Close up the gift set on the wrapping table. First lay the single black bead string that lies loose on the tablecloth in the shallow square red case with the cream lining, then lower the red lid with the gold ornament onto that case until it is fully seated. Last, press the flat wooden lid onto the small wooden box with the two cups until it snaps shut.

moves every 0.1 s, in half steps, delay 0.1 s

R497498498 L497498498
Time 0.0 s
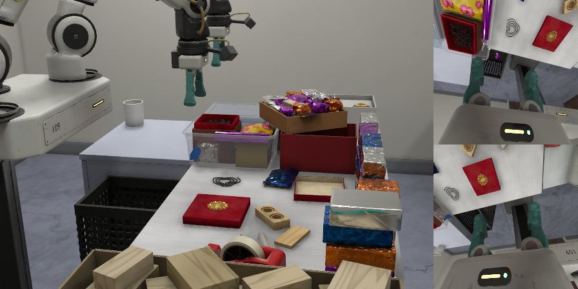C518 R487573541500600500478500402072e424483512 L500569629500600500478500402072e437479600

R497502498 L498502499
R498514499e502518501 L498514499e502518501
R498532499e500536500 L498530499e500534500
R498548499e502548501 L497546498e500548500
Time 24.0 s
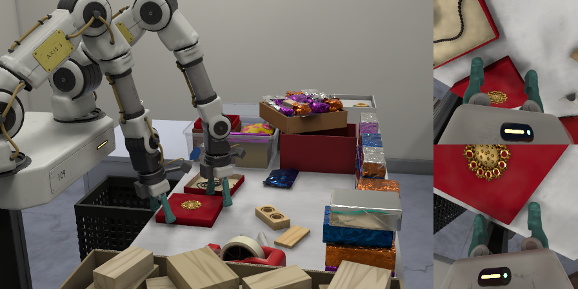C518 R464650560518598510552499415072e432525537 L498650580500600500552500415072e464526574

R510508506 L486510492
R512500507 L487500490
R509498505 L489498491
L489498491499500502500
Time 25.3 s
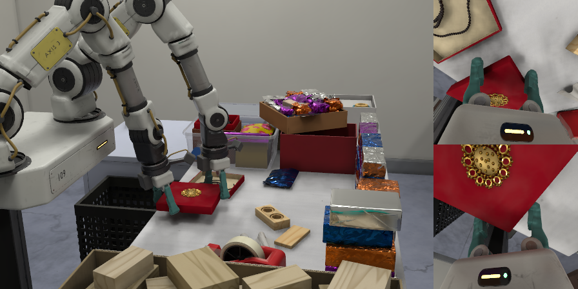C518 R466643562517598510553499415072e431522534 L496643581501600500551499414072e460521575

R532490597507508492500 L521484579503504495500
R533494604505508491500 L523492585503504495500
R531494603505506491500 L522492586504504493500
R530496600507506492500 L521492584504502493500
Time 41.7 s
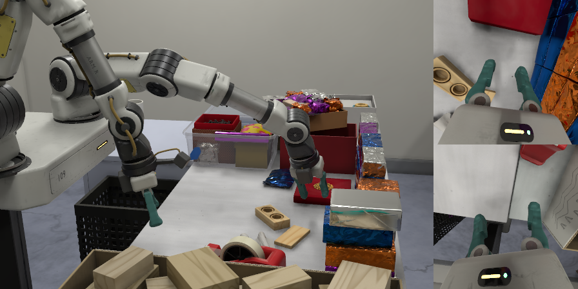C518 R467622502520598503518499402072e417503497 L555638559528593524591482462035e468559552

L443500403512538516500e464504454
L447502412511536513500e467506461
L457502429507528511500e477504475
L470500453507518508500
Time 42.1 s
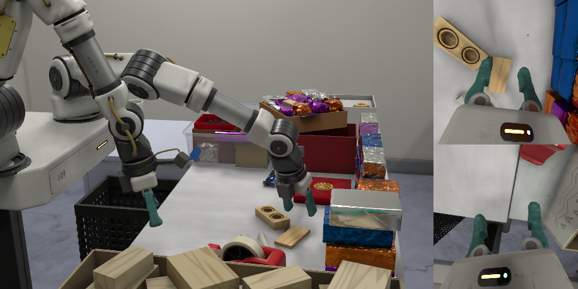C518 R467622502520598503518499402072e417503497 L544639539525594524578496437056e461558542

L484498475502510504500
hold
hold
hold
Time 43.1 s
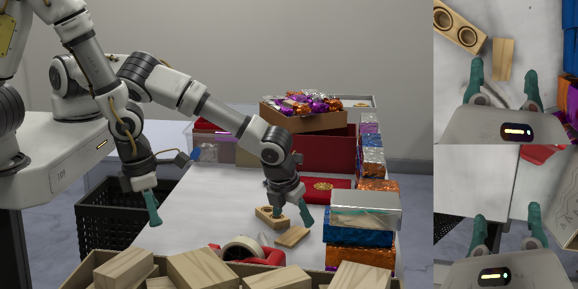C518 R467622502520598503518499402072e417503497 L540641532524594525572500430072e459559540

L496546502500500500500
L496540502
L497530501
L499516502
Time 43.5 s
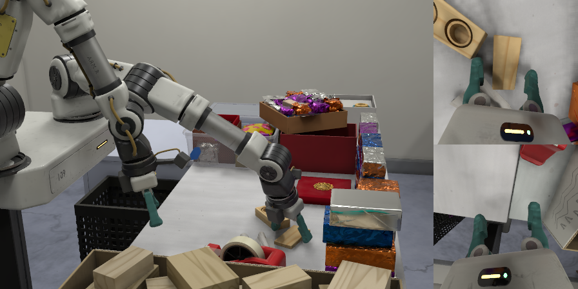C518 R467622502520598503518499402072e417503497 L539650533523594525572500431072e460565541

hold
hold
L497498501500500500460
L497498501500500500460
L497498501500500500460
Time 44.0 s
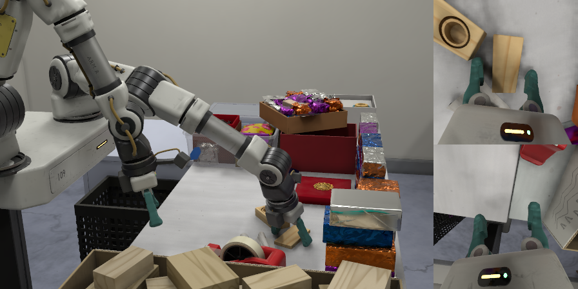C518 R467622502520598503518499402072e417503497 L539652533523594525572500431072e460567541

hold
L496498502500500500466
L499502502
hold
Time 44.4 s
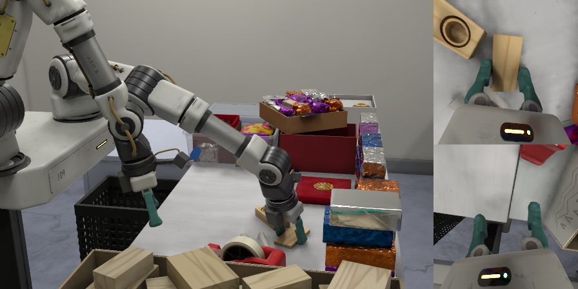C518 R467622502520598503518499402072e417503497 L539652532524594525572500430045e460566541

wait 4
L499480502
L500458504500502500500
L498446508500512500500
L495452513500526500500
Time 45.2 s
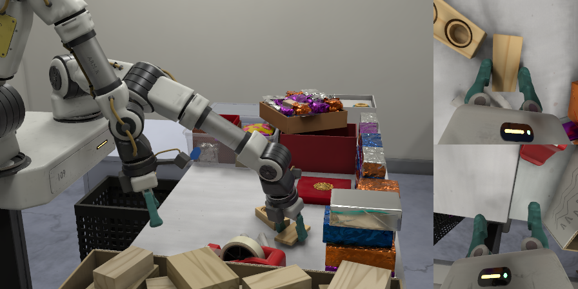C518 R467622502520598503518499402072e417503497 L539648533524594524571500430044e460563541

L492470518500540500500
L493486521500548500500
L492496523502552501500
L490498522502554501500
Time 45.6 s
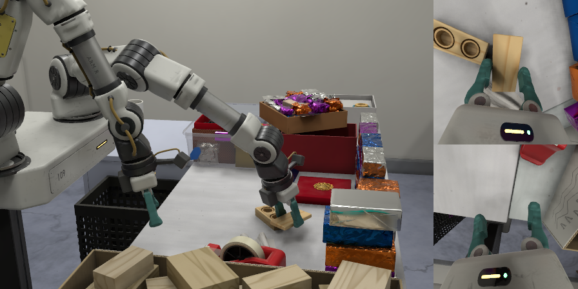C518 R467622502520598503518499402072e417503497 L538642536529594517552500414044e458551541

L491496525500554500500
L491496525498554499500
L492496523499552502500
L490498522499554502500
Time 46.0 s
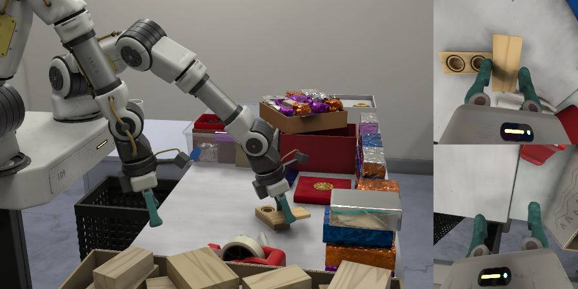C518 R467622502520598503518499402072e417503497 L537642540534594506516500401044e460542548

L490498522500554500500
L490496522500554500500
L490496522500554500500
L490496522499554502500
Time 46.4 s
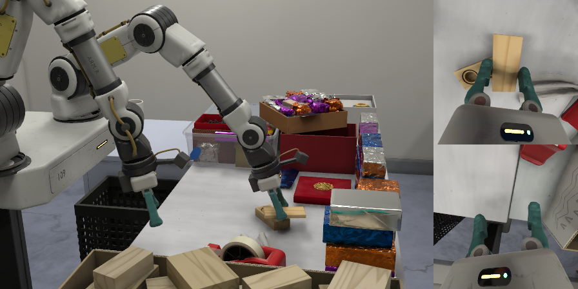C518 R467622502520598503518499402072e417503497 L535641545533594493479500402044e465535560

L489498524499554502500
L489496524498554499500
L489496524498554499500
L489496524500554500500
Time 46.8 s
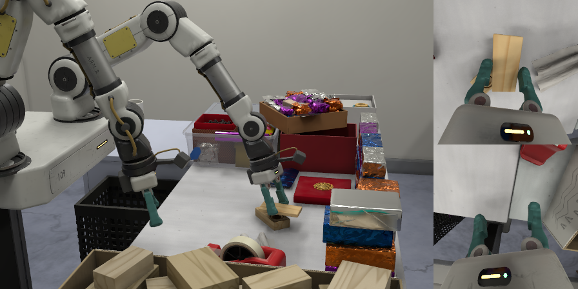C518 R467622502520598503518499402072e417503497 L533641549528594481444500417044e469533576

L489498524500554500500
L489498524500554500500
L487498523499552502500
L488498521499548502500
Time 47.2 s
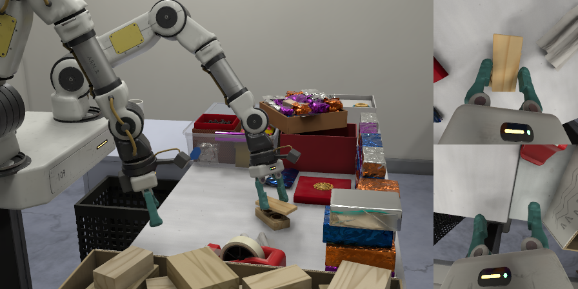C518 R467622502520598503518499402072e417503497 L531641554519594472417500445044e472535590

L490498517500540500500
L492498514500530500500
L494498506500516500500
L496498502500506500500
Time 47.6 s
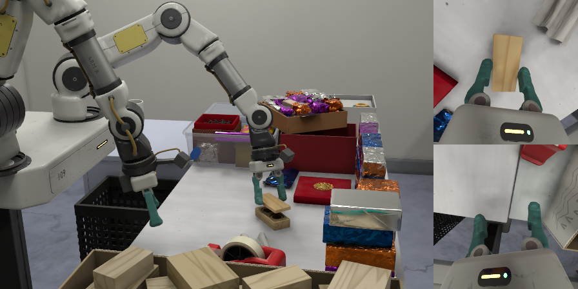C518 R467622502520598503518499402072e417503497 L529641557510594467404500470044e472537597

hold
hold
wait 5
L498500499
hold
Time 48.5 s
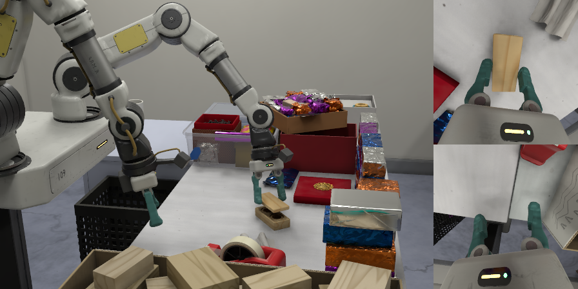C518 R467622502520598503518499402072e417503497 L529641558509594467404500473044e472538598

hold
L498498499
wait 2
L499508497
L500520496
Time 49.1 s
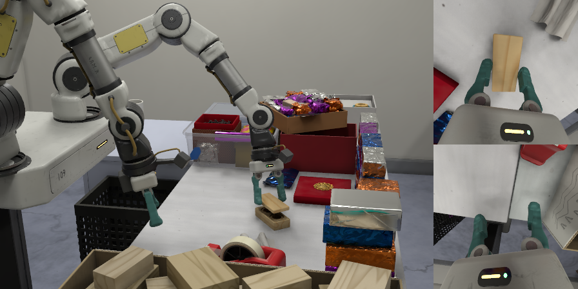C518 R467622502520598503518499402072e417503497 L529641557509594467404500473044e472538598

L500522496
L499518497
L498512499
L498508499
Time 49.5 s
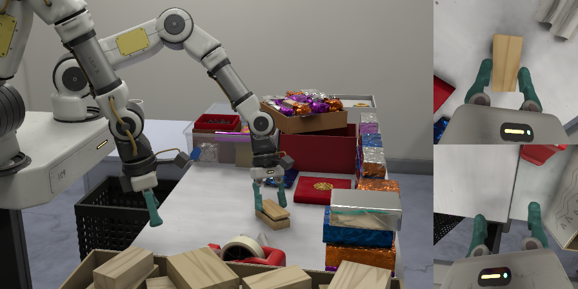C518 R467622502520598503518499402072e417503497 L530645557509594467404500473044e474541597

L497506501
L497508501
L497508501
hold
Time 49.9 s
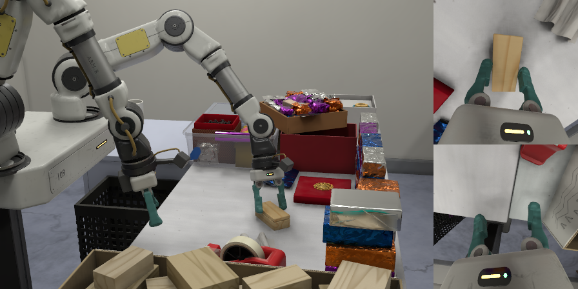C518 R467622502520598503518499402072e417503497 L530646557509594467404500473044e474542597

L497508501501502498500
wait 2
L497502501500502500510
L497496501
L497480501501500498500
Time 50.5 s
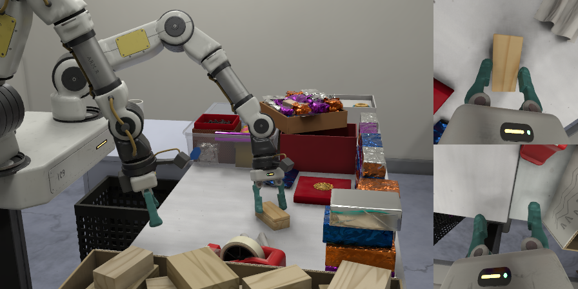C518 R467622502520598503518499402072e417503497 L530646557508594467404499473044e474542597

L497458501
L492432502
L484418507
L469414517
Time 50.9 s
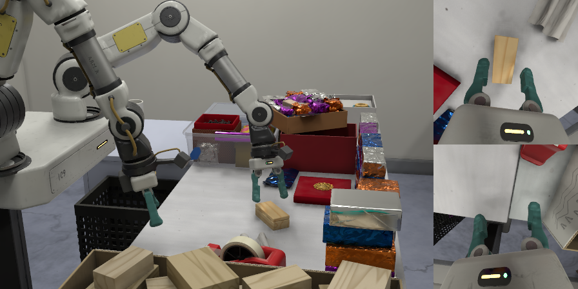C518 R467622502520598503518499402072e417503497 L529637557510594467404500473054e472536598

L456416525
L449418528e442430513
L452428528
L460444521
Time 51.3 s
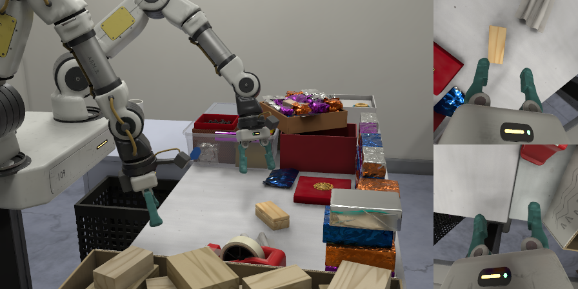C518 R467622502520598503518499402072e417503497 L521620562510594467404501473054e461522601

L472460516
L484480507
L494492503
hold
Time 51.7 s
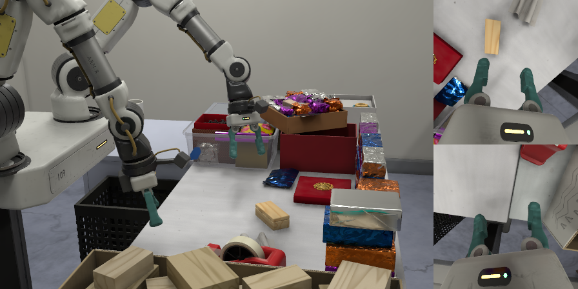C518 R467622502520598503518499402072e417503497 L516614565510594467404501473054e454515602

hold
L498498499
hold
hold
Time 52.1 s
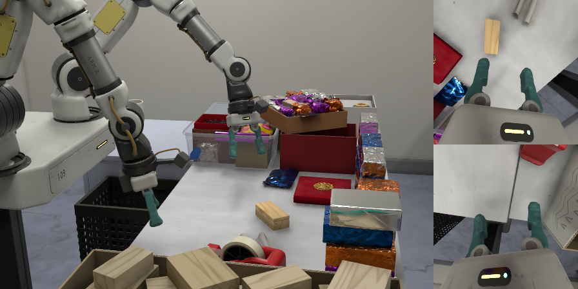C518 R467622502520598503518499402072e417503497 L516613565509594467404500473054e454515602

hold
hold
hold
hold
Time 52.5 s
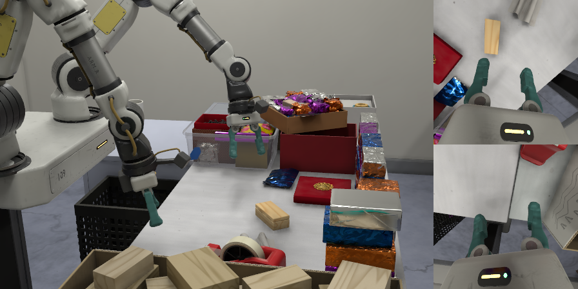C518 R467622502520598503518499402072e417503497 L516614565509594467404500473054e454515602

done
